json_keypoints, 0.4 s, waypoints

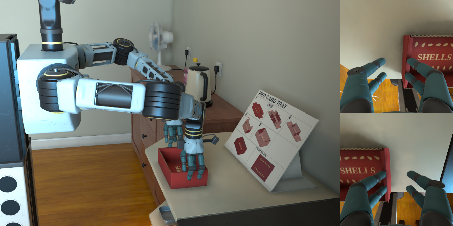R 483 -116 76, 1 2 -100, -1 -100 -2, 43, tips 19 -29 131, 19 30 131, -19 30 131, -19 -29 130. L 484 146 78, 0 -2 -100, 0 -100 2, 44, tips 18 31 131, 19 -30 131, -19 -30 131, -19 27 130. Base. Camera 121 -1181 658, 24 92 -31, 97 -25 3
{"right": {"points": [482.2, -119.0, 196.4, 483.4, -85.1, 77.1, 482.9, -147.7, 75.8], "thumb": [18.7, -28.6, 130.5], "index": [18.6, 30.2, 131.0], "middle": [-18.6, 30.1, 130.9], "ring": [-18.6, -28.7, 130.5]}, "left": {"points": [484.1, 148.9, 198.2, 484.3, 113.7, 79.1, 484.3, 178.1, 77.5], "thumb": [18.4, 30.6, 131.2], "index": [18.6, -30.0, 130.8], "middle": [-18.6, -29.9, 131.4], "ring": [-18.6, 27.1, 130.0]}, "base": [0.0, 0.0, 0.000]}

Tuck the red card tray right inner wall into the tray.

{"right": {"points": [480.4, -124.1, 234.0, 481.0, -66.2, 114.2, 479.7, -181.1, 113.8], "thumb": [18.7, -55.9, 130.9], "index": [18.6, 53.4, 130.9], "middle": [-18.6, 53.2, 130.8], "ring": [-18.6, -57.8, 130.0]}, "left": {"points": [481.3, 155.0, 235.0, 481.4, 113.2, 115.2, 481.0, 195.6, 114.8], "thumb": [18.4, 40.2, 130.9], "index": [18.6, -38.7, 130.8], "middle": [-18.6, -38.5, 130.9], "ring": [-18.6, 41.8, 131.9]}, "base": [0.3, -0.2, 0.000]}
